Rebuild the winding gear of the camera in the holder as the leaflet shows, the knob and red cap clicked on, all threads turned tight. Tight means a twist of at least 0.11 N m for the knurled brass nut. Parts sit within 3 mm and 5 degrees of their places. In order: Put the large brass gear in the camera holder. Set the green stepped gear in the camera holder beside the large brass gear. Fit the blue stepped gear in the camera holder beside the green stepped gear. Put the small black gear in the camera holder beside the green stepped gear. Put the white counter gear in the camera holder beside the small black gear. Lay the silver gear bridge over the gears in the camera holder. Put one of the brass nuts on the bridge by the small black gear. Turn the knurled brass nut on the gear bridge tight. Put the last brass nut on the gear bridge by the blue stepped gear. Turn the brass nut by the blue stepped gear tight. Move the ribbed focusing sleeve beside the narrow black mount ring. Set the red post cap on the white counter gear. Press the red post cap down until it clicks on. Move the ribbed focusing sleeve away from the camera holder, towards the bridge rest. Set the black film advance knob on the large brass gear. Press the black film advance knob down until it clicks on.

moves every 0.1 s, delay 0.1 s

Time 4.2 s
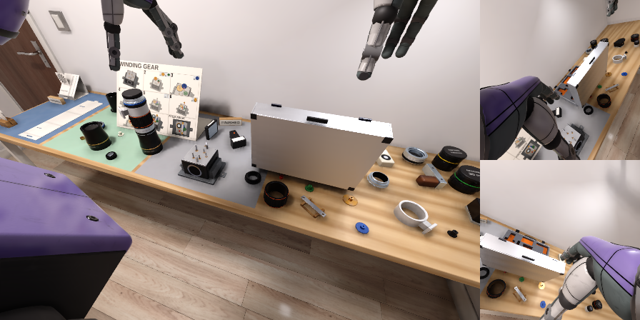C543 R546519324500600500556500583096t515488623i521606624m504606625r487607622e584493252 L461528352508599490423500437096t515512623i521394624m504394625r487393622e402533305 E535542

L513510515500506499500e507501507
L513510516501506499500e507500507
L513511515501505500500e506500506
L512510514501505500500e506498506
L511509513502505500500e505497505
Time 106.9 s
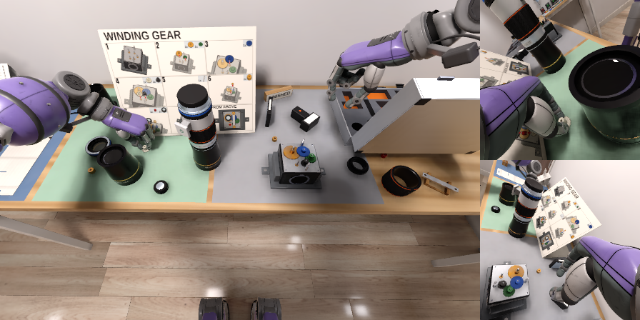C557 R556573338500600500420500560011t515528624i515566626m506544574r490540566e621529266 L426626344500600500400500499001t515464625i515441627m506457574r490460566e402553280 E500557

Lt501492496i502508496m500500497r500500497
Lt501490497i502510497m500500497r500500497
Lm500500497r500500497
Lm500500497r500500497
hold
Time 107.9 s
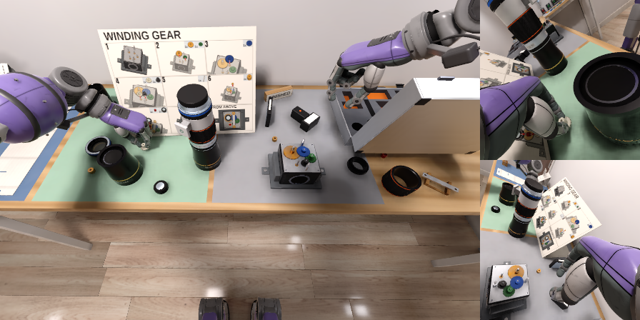C557 R556573338500600500420500560011t515528624i515566626m506544574r490540566e621529266 L427620345500600500400500498000t515464625i516442626m507456566r490459558e399548279 E500557

L522447514500490499500m500499498r500499499
L525445516500489500500
L526443517500488500500
L526444517500488500500
L528445516500488500500e506476510
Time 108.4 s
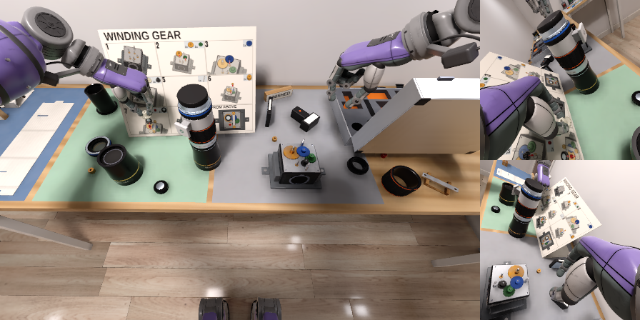C557 R556573338500600500420500560011t515528624i515566626m506544574r490540566e621529266 L441587354500600500403500477000t515464625i516442626m507455564r490458557e398537281 E500557

L531447514500487499500e508476512
L538450511500486499500e509476511
L545457507500486500500e512478512
L552464503500486500500e514480512
R500500500 L556475497500486499500e516483513
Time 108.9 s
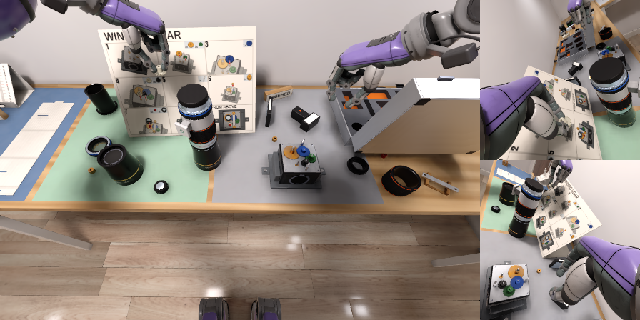C557 R556573338500600500420500560011t515528624i515566626m506544574r490540566e621529266 L462562360500600500412500453000t515464625i516442626m507455564r490458557e404524288 E500557

L560484492500486499500e518485513
L561492488500487500500e521486514
L562500484500487500500e525488516
L561506481500487499500e526490515
L558512478500487499500
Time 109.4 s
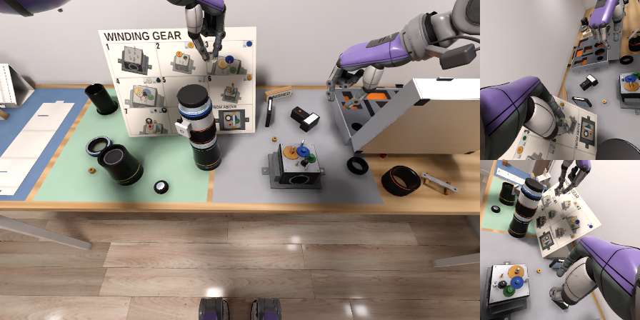C557 R556573338500600500420500560011t515528624i515566626m506544574r490540566e621529266 L492559354499600500424500435000t515464625i516442626m507455564r490458557e416517296 E500557

L554518474500487499500
L551525471500487499500
L545530468500487500500
L540535466499487500500e534508512
L536538465500487499500
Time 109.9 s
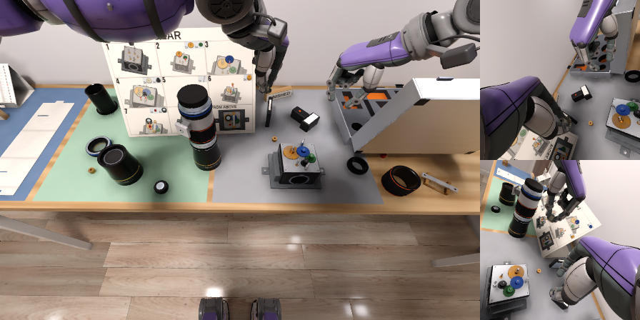C557 R556573338500600500420500560011t515528624i515566626m506544574r490540566e621529266 L522574337499600500444500417000t515464625i516442626m507455564r490458557e434519304 E500557

L534540464500488499500t502491497
L533542463500488499500
L526537470500490500500
L518532479500493500500e529519501
L510522488500496500500
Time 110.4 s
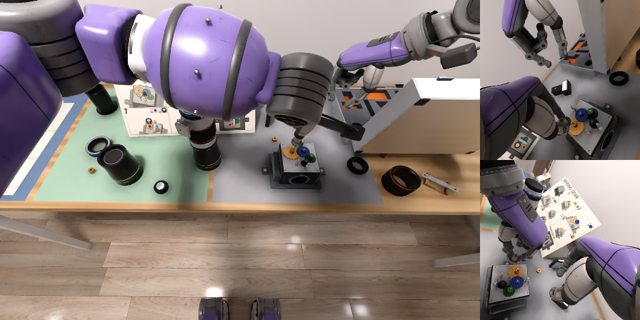C557 R556573338500600500420500560011t515528624i515566626m506544574r490540566e621529266 L537592321500600500460500409000t516464624i516442626m507455564r490458557e453531307 E500557

L504510496
hold
L500500500
hold
L499504499
L499511498499500500500
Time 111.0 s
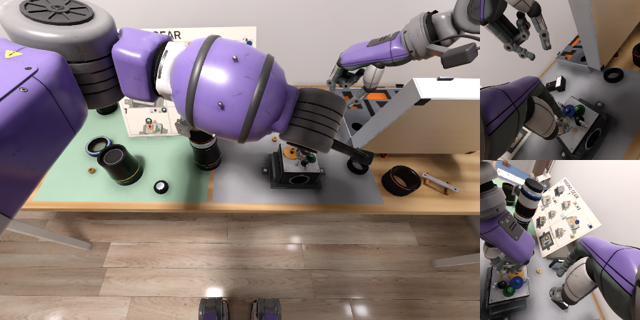C557 R556573338500600500420500560011t515528624i515566626m506544574r490540566e621529266 L539597319500600500462500408000t516464624i516442626m507455564r490458557e455533307 E500557

L499515498
L499513500
L500510500
L500510500
L499514500
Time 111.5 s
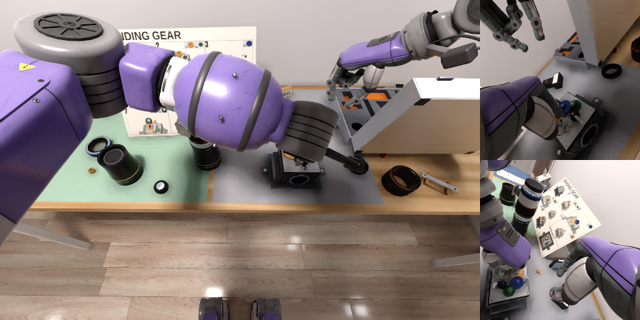C557 R556573338500600500420500560011t515528624i515566626m506544574r490540566e621529266 L539602319501600500462500408001t516465624i516443626m507455564r490458557e455536307 E500557

L499518500t500490498
L498520499
hold
hold
hold
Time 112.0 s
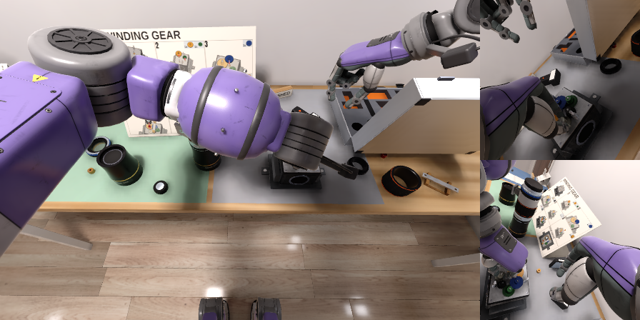C557 R556573338500600500420500560011t515528624i515566626m506544574r490540566e621529266 L538607319500600500462500408000t515463625i516441626m507455564r490458557e456539306 E500557

hold
R509494486500505500500t500498500i499501499 L500500500t500496499i501505499
R518486471501511500500 Lt500499500i500499500e501496501
R526480459501515500500i500501500 L500499499t500501500
R530478454500517500500 L500497499t500501500i499498500
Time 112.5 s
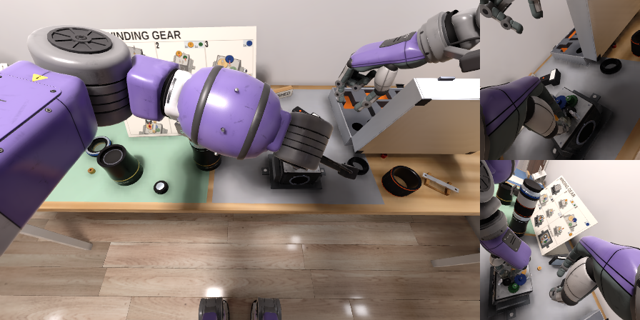C557 R562569329500600501427500569013t515527624i515566625m506544574r490540566e626527252 L538607319500600500462500408002t515464625i516439626m507455564r490458557e456538306 E500557

R534479455499518500500 L500489500t500502500i500498500
R539482457499519500500 L500481500t500503500i500498500
R546485461499520500500 L500477500t500508499i500495499m500500502r500501503
R551489466499520500500e496503438 L500478500t500506499i499497499m500499504r500501505
R556494472499520500500e491505448 L500487500m500501506r500502506
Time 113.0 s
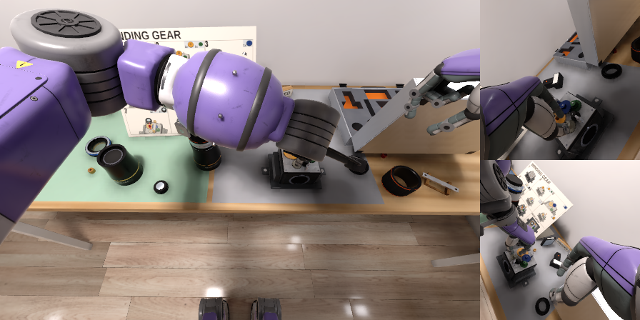C557 R586559306500600501459499591014t515526624i515566626m506544574r490540566e629526219 L538598319500600500462500408011t515470624i515434626m507455566r490459560e455533307 E500557

R559499479499520500500e490505455 Lm500500504r500501505
R557510486499520500500e490502467 L500501500r500500504
R556520492500522500500e491499475 Lm499500502r500500502
R549535499500523500500e494500485 Lr500500501
R541544506500523499500e499499497 Li500501500m500500502
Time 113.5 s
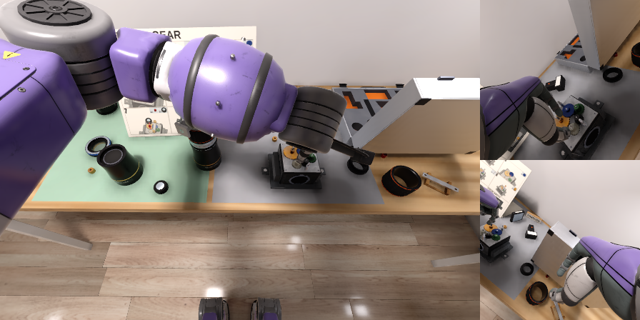C557 R614564299499600500494500600014t515526624i515566626m506544574r490540566e624526201 L538596319500600500462500408012t515472624i515434626m506456571r490460566e455533307 E500557

R532551512500522499500e504499510 Lm500500502
R525554516500520499500e507501517 Lm500500502
R521558518500520499500
R518558518500519499500 Lm500500501
R516555518501518499500 Lm500500501
